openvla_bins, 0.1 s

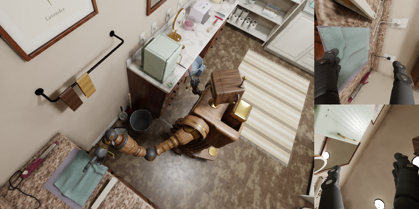R 330 -270 1464, -32 -55 -77, 32 70 -64, 126, tips 0 -75 145, 23 74 147, 0 74 147, -23 74 147. L -412 387 1009, -53 84 10, -18 0 -98, 126, tips 0 76 145, 23 -74 146, 0 -74 146, -23 -74 146. Camera 2105, 10 -42 -90

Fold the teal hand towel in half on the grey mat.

128 128 128 128 128 128 255 128 128 128 128 128 128 128 128 128 128 128 128 126 128 138 130 130 126 255 128 128 128 128 128 128 128 128 128 128 128 128
